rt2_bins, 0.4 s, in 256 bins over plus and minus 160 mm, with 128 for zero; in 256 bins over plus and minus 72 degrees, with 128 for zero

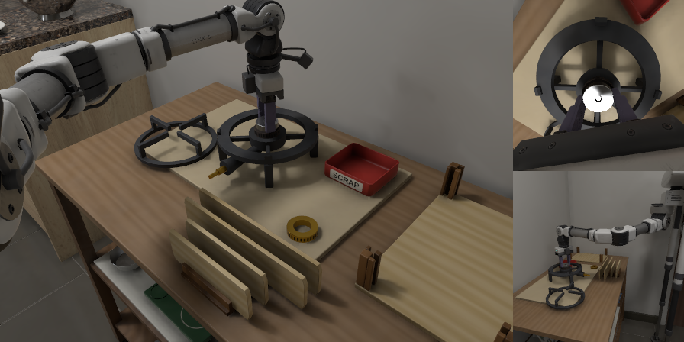R 824 216 872, 0 0 -100, -51 -86 0, 46. Base. Camera 242 -353 1329, 56 59 -59, 70 -71 -5

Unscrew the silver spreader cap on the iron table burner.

0 128 127 127 128 128 119 122 128 128 128
